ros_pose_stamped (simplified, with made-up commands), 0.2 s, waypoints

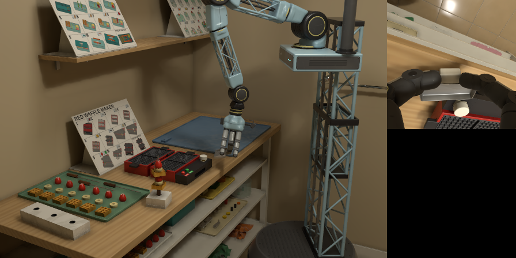R 439 174 89, 13 10 -99, 14 98 12, 24, tips 0 -26 159, 30 126 155, 0 21 160, -30 126 155. Camera 612 2224 825, 0 -96 -29, -100 0 0
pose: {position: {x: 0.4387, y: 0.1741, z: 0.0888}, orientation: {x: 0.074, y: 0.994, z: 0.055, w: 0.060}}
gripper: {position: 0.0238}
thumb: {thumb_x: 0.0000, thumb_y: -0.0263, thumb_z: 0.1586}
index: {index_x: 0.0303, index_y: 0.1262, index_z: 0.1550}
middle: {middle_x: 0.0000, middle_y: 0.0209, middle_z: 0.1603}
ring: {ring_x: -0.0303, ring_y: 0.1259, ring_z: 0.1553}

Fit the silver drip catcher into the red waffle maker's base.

pose: {position: {x: 0.4477, y: 0.2412, z: 0.0895}, orientation: {x: 0.123, y: 0.990, z: 0.055, w: 0.049}}
gripper: {position: 0.0092}
thumb: {thumb_x: 0.0000, thumb_y: -0.0087, thumb_z: 0.1487}
index: {index_x: 0.0303, index_y: 0.1269, index_z: 0.1545}
middle: {middle_x: 0.0000, middle_y: -0.0062, middle_z: 0.1437}
ring: {ring_x: -0.0303, ring_y: 0.1261, ring_z: 0.1553}
